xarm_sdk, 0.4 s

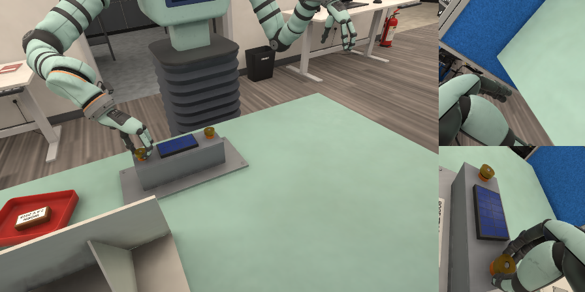R 502 -316 949, 0 0 -100, 70 72 0, 22, tips 13 22 105, 18 57 105, 4 56 105. L 413 328 1055, 0 0 -100, -100 0 0, 81, tips 13 10 103, 18 -89 104, 3 -90 105. Base. Camera 1010 -301 1293, -75 27 -60, 40 91 -9
right.set_servo_cartesian([501.9, -316.2, 949.5, -180.0, -0.1, 135.7])
right.set_gripper_position(232)
right.move_thumb(12.9, 21.7, 104.8)
right.move_index(18.0, 56.6, 105.3)
right.move_middle(3.7, 56.0, 104.9)
left.set_servo_cartesian([413.2, 328.2, 1054.6, 179.9, 0.0, -90.0])
left.set_gripper_position(850)
left.move_thumb(12.7, 10.3, 103.3)
left.move_index(17.8, -89.0, 104.3)
left.move_middle(3.4, -89.5, 105.2)
base.move(0.0, 0.0, 0.0)

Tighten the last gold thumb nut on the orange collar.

right.set_servo_cartesian([501.7, -315.6, 949.0, -179.9, -0.1, 119.1])
right.set_gripper_position(61)
right.move_thumb(13.9, 36.2, 100.3)
right.move_index(17.0, 47.3, 102.7)
right.move_middle(3.7, 52.0, 103.3)
left.set_servo_cartesian([413.2, 328.2, 1054.6, 179.8, 0.0, -90.0])
base.move(0.1, 0.1, 0.0)
